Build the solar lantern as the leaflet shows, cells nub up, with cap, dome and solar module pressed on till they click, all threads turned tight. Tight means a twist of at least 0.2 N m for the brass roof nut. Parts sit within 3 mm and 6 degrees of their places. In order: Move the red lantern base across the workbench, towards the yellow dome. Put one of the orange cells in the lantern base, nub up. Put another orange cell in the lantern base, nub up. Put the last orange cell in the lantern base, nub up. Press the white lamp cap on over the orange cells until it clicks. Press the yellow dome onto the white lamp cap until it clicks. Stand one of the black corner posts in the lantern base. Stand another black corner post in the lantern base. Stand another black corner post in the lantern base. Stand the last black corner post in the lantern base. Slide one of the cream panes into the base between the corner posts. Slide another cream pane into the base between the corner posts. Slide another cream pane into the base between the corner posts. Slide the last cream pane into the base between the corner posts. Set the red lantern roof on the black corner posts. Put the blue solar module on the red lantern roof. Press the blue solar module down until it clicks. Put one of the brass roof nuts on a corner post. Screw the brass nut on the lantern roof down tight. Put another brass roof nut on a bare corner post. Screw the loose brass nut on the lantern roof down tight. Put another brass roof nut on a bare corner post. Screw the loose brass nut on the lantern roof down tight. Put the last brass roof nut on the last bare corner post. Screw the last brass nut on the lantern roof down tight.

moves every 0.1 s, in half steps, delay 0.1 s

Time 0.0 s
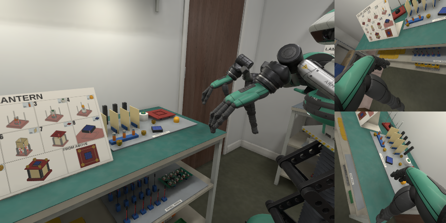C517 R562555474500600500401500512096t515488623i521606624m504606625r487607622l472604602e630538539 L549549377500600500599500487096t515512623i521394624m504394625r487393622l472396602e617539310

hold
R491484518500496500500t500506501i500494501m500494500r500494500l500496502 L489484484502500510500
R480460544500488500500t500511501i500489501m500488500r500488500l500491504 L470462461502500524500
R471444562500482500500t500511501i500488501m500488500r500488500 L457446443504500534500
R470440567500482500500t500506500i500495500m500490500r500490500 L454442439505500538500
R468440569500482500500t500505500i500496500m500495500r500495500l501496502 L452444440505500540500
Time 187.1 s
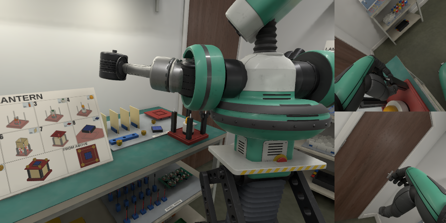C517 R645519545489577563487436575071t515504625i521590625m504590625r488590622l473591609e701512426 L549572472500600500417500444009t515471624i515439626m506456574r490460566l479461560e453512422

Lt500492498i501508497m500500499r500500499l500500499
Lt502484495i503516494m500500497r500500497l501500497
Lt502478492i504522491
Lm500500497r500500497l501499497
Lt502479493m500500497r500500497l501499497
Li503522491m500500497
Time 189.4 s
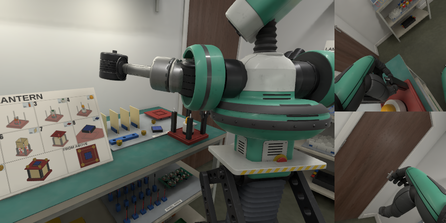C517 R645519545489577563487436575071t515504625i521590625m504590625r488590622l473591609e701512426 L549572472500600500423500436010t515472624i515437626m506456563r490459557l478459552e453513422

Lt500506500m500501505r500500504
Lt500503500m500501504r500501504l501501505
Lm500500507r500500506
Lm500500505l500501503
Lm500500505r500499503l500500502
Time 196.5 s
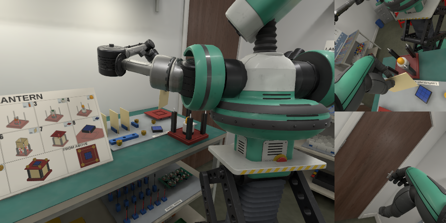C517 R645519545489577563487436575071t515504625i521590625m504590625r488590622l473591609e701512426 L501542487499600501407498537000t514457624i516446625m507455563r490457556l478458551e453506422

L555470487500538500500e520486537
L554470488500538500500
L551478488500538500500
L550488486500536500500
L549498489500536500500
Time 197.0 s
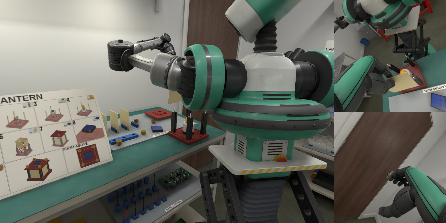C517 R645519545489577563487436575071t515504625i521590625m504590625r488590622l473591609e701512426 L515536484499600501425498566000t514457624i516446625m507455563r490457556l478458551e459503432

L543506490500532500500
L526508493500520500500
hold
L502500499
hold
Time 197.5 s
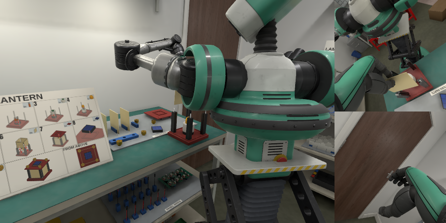C517 R645519545489577563487436575071t515504625i521590625m504590625r488590622l473591609e701512426 L521537482499600502436498577000t514457624i516446625m507455563r490457556l478458551e462503436

L500500500497498499500
L499502505492488498500t508477489
L496506512485476498500e501500502
L494510513482472497500
L495514510484476496500
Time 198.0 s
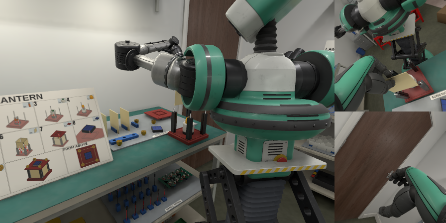C517 R645519545489577563487436575071t515504625i521590625m504590625r488590622l473591609e701512426 L521538484500600494428504569000t515457624i516446625m507455563r490457556l478458551e462503437

L499526505491486496500
L498536501497494499500
L499526498
hold
hold
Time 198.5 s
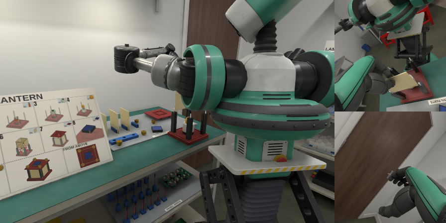C517 R645519545489577563487436575071t515504625i521590625m504590625r488590622l473591609e701512426 L520544484502599488422509562000t515457624i516446625m507455563r490457556l478458551e461507437

hold
L502498499500502500500
L502498499500504500500
L502500499
L500504500
L499508498
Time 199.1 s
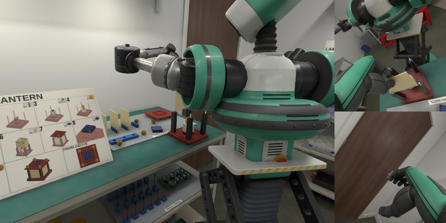C517 R645519545489577563487436575071t515504625i521590625m504590625r488590622l473591609e701512426 L521544484502599488423509564000t515457624i516446625m507455563r490457556l478458551e462507437

L499508498
L500508500
L500508500
L500506500
hold
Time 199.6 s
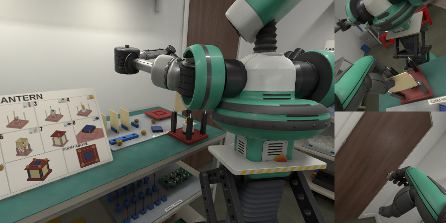C517 R645519545489577563487436575071t515504625i521590625m504590625r488590622l473591609e701512426 L521546484502599488423509564000t515457624i516446625m507455563r490457556l478458551e462508437

hold
Lt509477490
hold
L500516500
L500546500e499512503
L499570498e497518499
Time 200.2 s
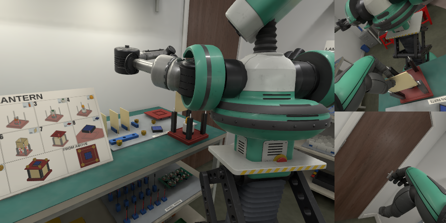C517 R645519545489577563487436575071t515504625i521590625m504590625r488590622l473591609e701512426 L521548484502599488423509564000t515457624i516446625m507455563r490457556l478458551e462508437

L499576498e498522501
L500574500e499526503
L500574500e500528504
L500560500e502520503
L500538500
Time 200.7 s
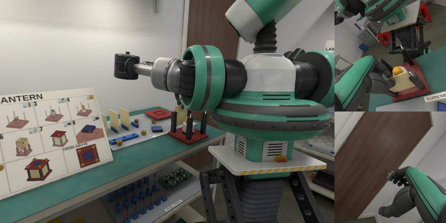C517 R645519545489577563487436576071t515504625i521590625m504590625r488590622l473591609e701512426 L521567484502599488423510564000t515457624i516446625m507455563r490457556l478458551e461514437

L499518498501500502500
L499508498
hold
hold
Lt504488496i502512495
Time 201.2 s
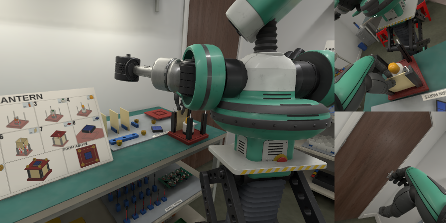C517 R645519545489577563487436575071t515504625i521590625m504590625r488590622l473591609e701512426 L521572484502599488423509564000t515457624i516446625m507455563r490457556l478458551e462516438

Lt500501500i500501500
Li500499500
Lt501501500i500499500
Lt501502500i500498500
Lt501502500i500498500
Lt500510500i499492500m500502503r500502504l500501503
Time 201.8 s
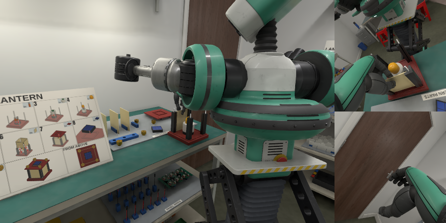C517 R645519545489577563487436575071t515504625i521590625m504590625r488590622l473591609e701512426 L520572484502599488423509564000t515460624i516443626m507455563r490457556l478458551e461516438

Lt500508500m500501504r500501504
Li499495500m500501507r500502507l501502506
Li499500500l500501503
Lt500501500i500502500r500500504
Lm500500502r500500502l500500502
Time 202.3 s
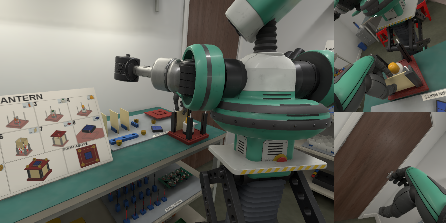C517 R645519545489577563487436575071t515504625i521590625m504590625r488590622l473591609e701512426 L520573484502599488423509564007t515468624i515436626m507456569r490459562l478461556e461516438

Li500501500m500500502r500500502
hold
Lm499500502r500500502l501500502
L497480499500498500500t500501500i500499500m499500502
L491446501500496500500
L475438501502486499500m500500502
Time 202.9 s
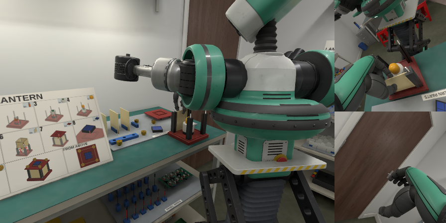C517 R645519545489577563487436575071t515504625i521590625m504590625r488590622l473591609e701512426 L520568484502599488423509563008t515469624i515437626m506456573r490459566l479461559e461514437

L455464499502474499500
L437490501503466501500
L427500503503464501500e469496446
L425500504501462502500
L429500503501462502500
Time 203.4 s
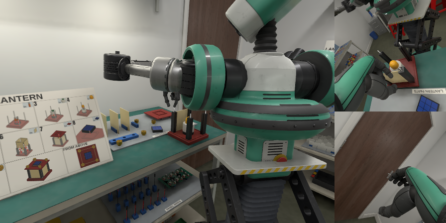C517 R645519545489577563487436575071t515504625i521590625m504590625r488590622l473591609e701512426 L504563485504600491408507538008t515469624i515437626m506457574r490459566l479461559e453513424

L432500504504464502500
L431502502504464502500
L431500502502462503500
L429500503502462503500
L430500505502464503500
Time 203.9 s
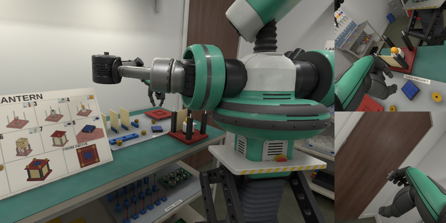C517 R645519545489577563487436575071t515504625i521590625m504590625r488590622l473591609e701512426 L486563487505600495400505505008t515469624i515437626m506457574r490459566l479461559e449514411

L431502502501464502500
L433502501501464502500
L433502501502464503500
L432500504502464503500
L432500504502464503500
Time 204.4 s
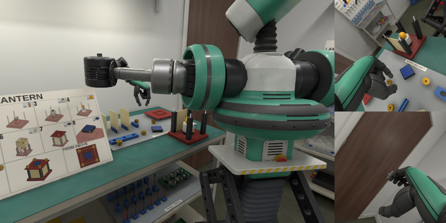C517 R645519545489577563487436575071t515504625i521590625m504590625r488590622l473591609e701512426 L468564488504600498404503472008t515469624i515437626m506457574r490459566l479461559e447515402

L432500504500462504500
L432500504500462504500
L432500504502464503500
L431502502502464503500
L447500502499472503500
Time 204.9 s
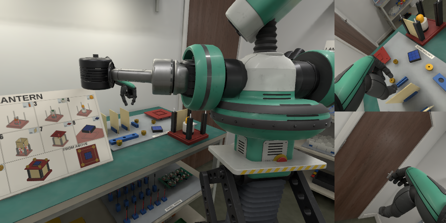C517 R645519545489577563487436575071t515504625i521590625m504590625r488590622l473591609e701512426 L450564489501600500419501441008t515469624i515437626m506457574r490459566l479461559e446516396

L474500500499486503500
hold
hold
hold
L502518496
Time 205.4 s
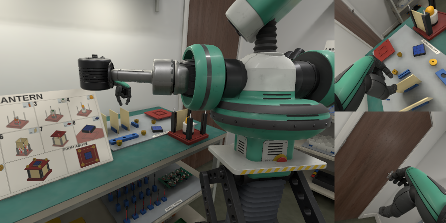C517 R645519545489577563487436575071t515504625i521590625m504590625r488590622l473591609e701512426 L446564489500600500423500437008t515469624i515437626m506457574r490459566l479461559e446516395

L504536491
L502550492
L501552497
L500534500
hold
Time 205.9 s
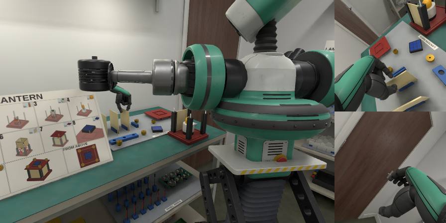C517 R645519545489577563487436575071t515504625i521590625m504590625r488590622l473591609e701512426 L447575488500600500423500437008t515469624i515437626m506457574r490459566l479461559e446517395

L500500500
L502500499t500497500i500504500
Lt500495500i500506500
Lt500495500i500506500
Lt500495500i501507500
Lt500496500i501506500
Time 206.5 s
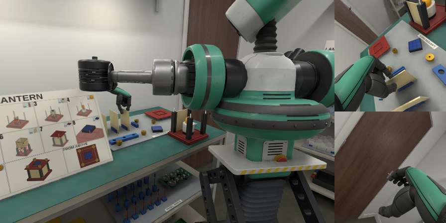C517 R645519545489577563487436575071t515504625i521590625m504590625r488590622l473591609e701512426 L447575488500600500423500437000t515465624i516442626m506456575r490459566l479461559e446517395

Lt500496500i501506499
Lt500496500
Lt500499499i500503499
Lt501490496i502512496m500500498r500500498l500500499
Lt502481492i504521491m500500497r500500497l500500497
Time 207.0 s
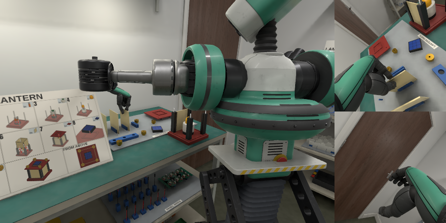C517 R645519545489577563487436575071t515504625i521590625m504590625r488590622l473591609e701512426 L447575488500600500423500437000t515462624i516447626m506456575r490459566l479461559e446517395

Lt503475489i505526487m500500497
L502492499m500500497r500500497l501500497
L509460499i505524488m500500497r500500497l501499498
L522428498m500500497l501499498
L550424498501496497500m500500497r500500497l500500498
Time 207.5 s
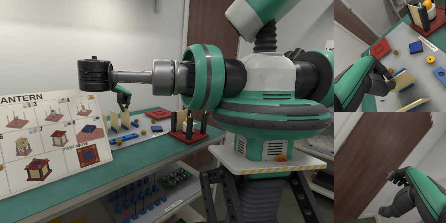C517 R645519545489577563487436575071t515504625i521590625m504590625r488590622l473591609e701512426 L449568488500600500423500437000t515460624i517449625m506456569r490459561l479460555e446517393

L577436495501494497500
L590444494500494496500m500500497r500500497l500500498
L592446493500496496500
L592446493500496496500m500500497r500499497l500499498
L592446493500494496500
